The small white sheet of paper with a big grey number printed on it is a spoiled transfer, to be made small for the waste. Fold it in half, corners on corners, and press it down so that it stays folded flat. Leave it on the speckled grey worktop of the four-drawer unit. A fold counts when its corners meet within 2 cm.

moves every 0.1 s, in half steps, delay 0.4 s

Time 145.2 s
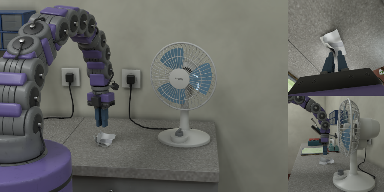C513 R457638702503600498589497455015e442535661

R501494498500500500500e512532479
Re519540472
Re522568457
R459570440490492510485e530602443
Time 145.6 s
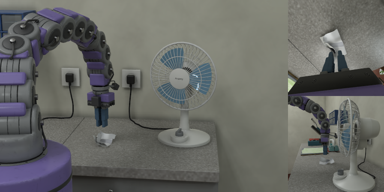C513 R457638702502600498589497455015e442537659

R454610415490482522500e558630423
R453634402490472532500e579642413
R440642396490470536500e575638416
R429636395
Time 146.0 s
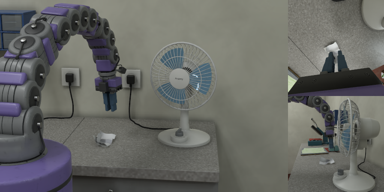C513 R467624713509599506587495451015e444530661

R425612407
hold
hold
hold
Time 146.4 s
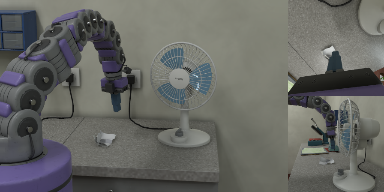C513 R472628711508599506589495455000e449535659

hold
hold
hold
hold
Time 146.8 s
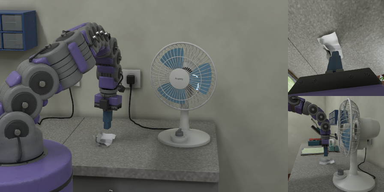C513 R463640701496600502592505462000e454547650

hold
R498498499
R497498498
hold
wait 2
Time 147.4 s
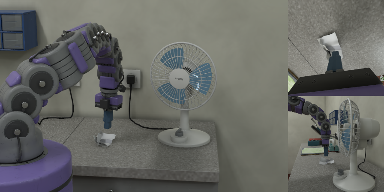C513 R464641701495600502592505462000e455547650

R499518494500512500500
R497540493500522500500
R496546495500516500500
R498542496
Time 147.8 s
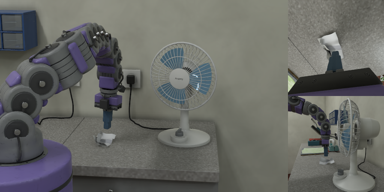C513 R463641701495600502592505462000e454547650

R499534497
R499526497
R499518497
R499514497500500500511
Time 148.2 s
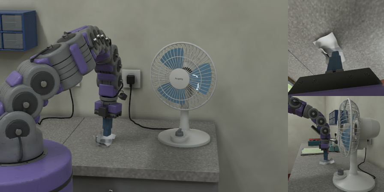C513 R463649701495600502588505453000e454551652

R496506499
R492500502500500500520
R489500502
R489500502499500497514
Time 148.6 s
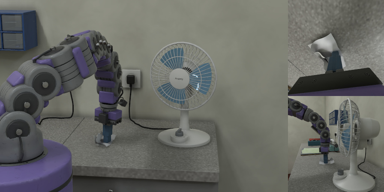C513 R463655701495600503588505453000e455556653

R488500504
R488500504500500500514
R488500504500500500500
R488498504500500500514
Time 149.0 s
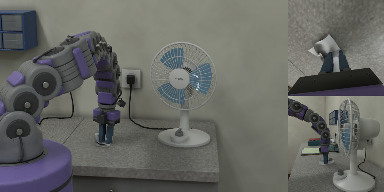C513 R461655701495600502588505453025e454557653

R487498505
R489498505498500499513
R488498504
R488498504
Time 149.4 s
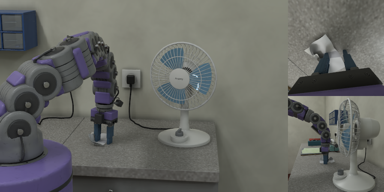C513 R459655703496600502588504453049e452557655

R492498502501500498500
R497500501
hold
hold
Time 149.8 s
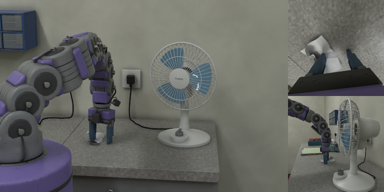C513 R456655704497600501588503453066e451557656

R499488497
R498476499500500500488
R497466501502500501500
R496464502504498505478
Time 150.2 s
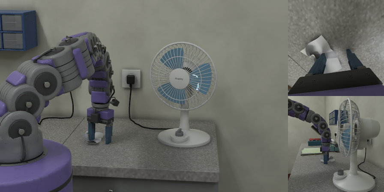C513 R456655704498600501588503453066e450557656

R492474504504498508500
R489486505503498509481
R484494506505498511500
R487494505507500512481
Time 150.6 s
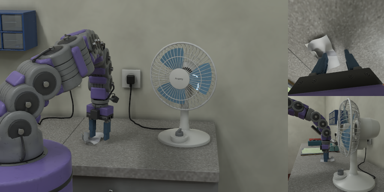C513 R455651705497600502588504453049e449555655

R486496503508502513500e516506494
R486500503508500513483
R487500498505500511500
R488502492503500509500
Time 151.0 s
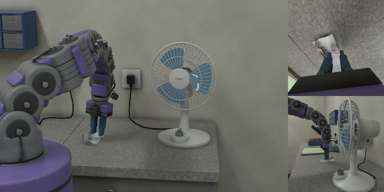C513 R452649706490599505588511454022e451554654

R496508492504500505500
R498512496
R499516497
R499518497
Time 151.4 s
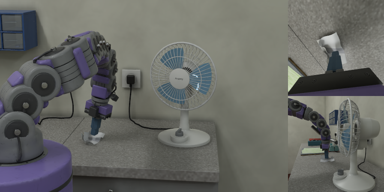C513 R450649707482598509587521454000e454555652

R499518497
R497516498500500500513
R493508500501500503500
R489500502501500503522
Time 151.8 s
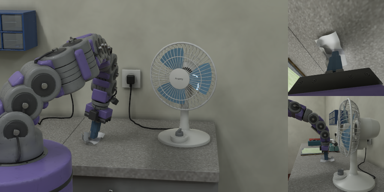C513 R449653706480597511586522455000e455557651

R491502503498500499500
R489502502497500493513
R488504504497500493500
R489506502496500492507
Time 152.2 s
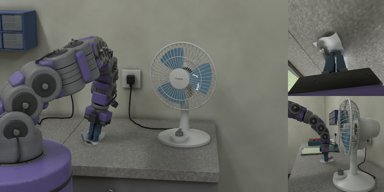C513 R448655707479597511586524455015e456560651

R489506502496500492500
R492506502494500491500
R493508500492500487500
R494510498491500482500
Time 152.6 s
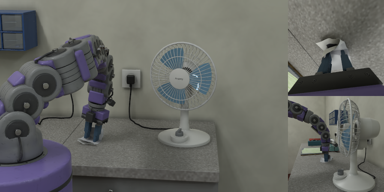C513 R446654708483598509587519454035e452559653

R496510499491500482500
R496510499491500484500
hold
hold
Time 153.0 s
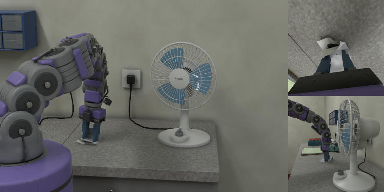C513 R445655708492600504588509454037e447558657

R498508499498500499500
hold
hold
hold
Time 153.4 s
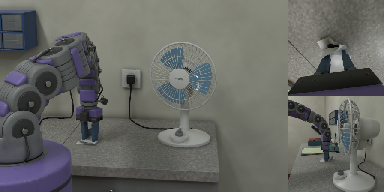C513 R445655708500600500588500453037e441557661

hold
R497492498
R498478496501500503500
R497462493
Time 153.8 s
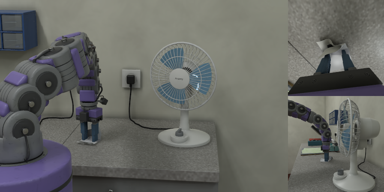C513 R445655709501600500589499453037e441558661

R498448489
R498438489e488454489
R498438492
R499458494
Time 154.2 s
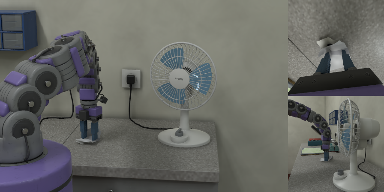C513 R445653708500600500588500453038e441556660

hold
hold
hold
hold
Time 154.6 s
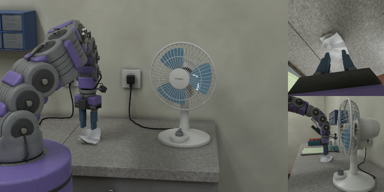C513 R445641707500600501588500453038e438547657

hold
R501496496
hold
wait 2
R498498496507514505496
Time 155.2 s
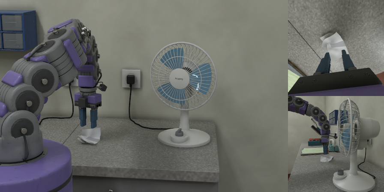C513 R444641707500600500588500453038e438546657

R495498497512528508491
R496498495514534507500
R496498499514534507496e477482491
R495500497514534507500
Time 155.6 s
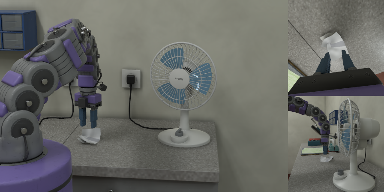C513 R444641707500600501588501452038e438545657

R492498497514534507496
R496496499514534507500
R495500497513534506496
R494500498513534506500
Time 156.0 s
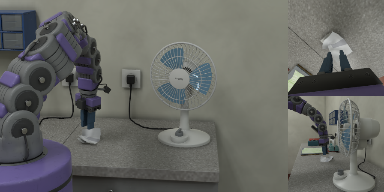C513 R443641706495599512573512432025e434542654

R496498495514534507496
R497496498514534507500e476488500
R497498498513534506496
R495502497513536506500
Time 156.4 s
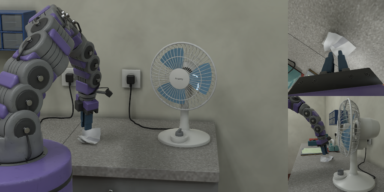C513 R443642706494597524552523418017e428540652

R498500496514536507500
R495500494513534506500
R495500494513534506492
R493500495514534507500
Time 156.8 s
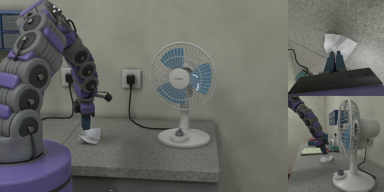C513 R442642707496593536528535411008e423538651

R497504498513530506500
R498524503507520505500
R497546508
R499546504
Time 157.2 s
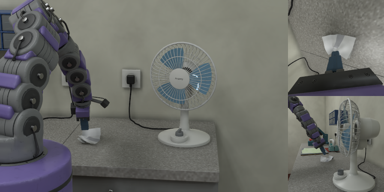C513 R442642706502589546501546411000e418538650

R498534499
R497524498
R498520499502500501513
R502508504
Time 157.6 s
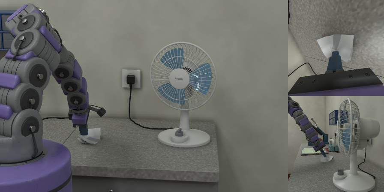C513 R442649707506587549490549414000e412546649

R504500508500500500525
R503500509
R504502508497500501518
R503504507494500501500
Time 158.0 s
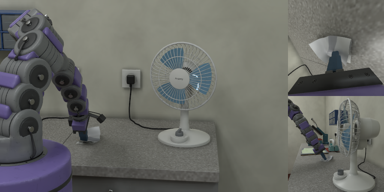C513 R441654708506586550489550414002e412552649

R503510502489500502500e537486530
R503508502486500503500
R508508503487500501500
R508508503493500500500
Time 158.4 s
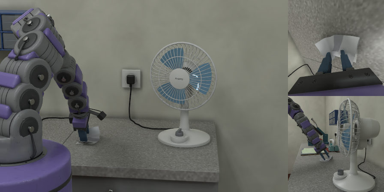C513 R441652710506587549490549414032e414550651

hold
hold
hold
R498508503493498503505
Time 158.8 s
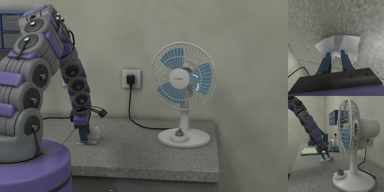C513 R441652711505591541489541410032e422545657

R501508506489498502500
R504508508487500501500
R505508503486500503505
R501512506478498504500
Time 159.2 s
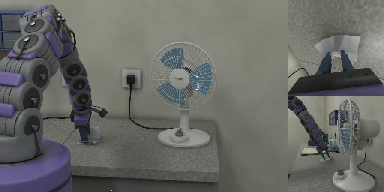C513 R441653711505592540489540409032e423545657

R499514502469498506505
R505516503465500505500
R509516504468502505508
R511512505476502503500
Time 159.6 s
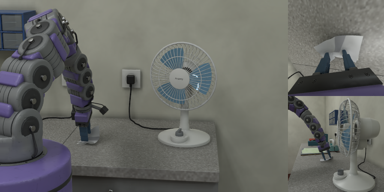C513 R441653712503596529489529405041e425546659

R511510502486500503506
R509506504496500502500
R506506502499500502504
R505506503
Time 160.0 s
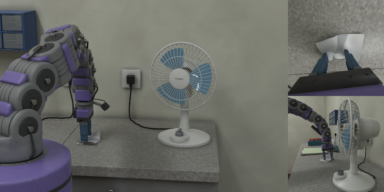C513 R441655714501600504488504401053e434553665

R505506503
hold
hold
R504492498
